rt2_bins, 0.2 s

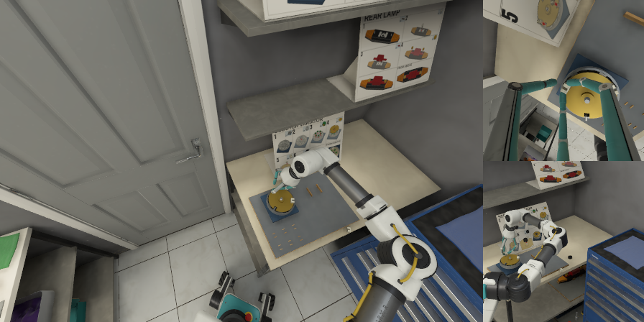R 636 29 97, 7 26 -96, -75 -62 -22, 23, tips 0 -22 200, 15 6 199, -14 7 198. Base. Camera 186 22 919, 53 23 -82, 39 -92 -1

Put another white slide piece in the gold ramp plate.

0 128 128 128 126 126 128 242 128 128 128 128 128 128 128 128 128 128 128 128
